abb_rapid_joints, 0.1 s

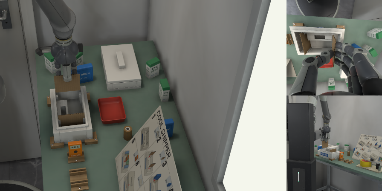R joints 16 17 4 138 2 28 -86, 420 -53 183, 5 8 -100, 52 85 9, 0, tips 0 -12 175, 30 10 178, 0 10 178, -30 10 178. Torso joints 873. Base. Camera -331 -1225 1394, 51 51 -69, 74 -67 4
MoveAbsJ [16.0,17.0,4.1,137.7,2.0,27.7,-85.9], vmax, fine, tool0;
g_MoveTo 0.0;
Set_thumb [0.0,-12.0,175.3];
Set_index [30.3,9.8,177.6];
Set_middle [0.0,9.8,177.6];
Set_ring [-30.3,9.7,177.5];
Set_torso [872.7];
Set_base [0.0,0.0,0.0];

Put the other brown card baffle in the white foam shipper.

MoveAbsJ [16.4,18.2,4.8,137.9,3.4,25.8,-86.2], vmax, fine, tool0;
Set_thumb [0.0,-3.2,171.6];
Set_index [30.3,5.7,175.9];
Set_middle [0.0,5.7,175.8];
Set_ring [-30.3,5.7,175.7];
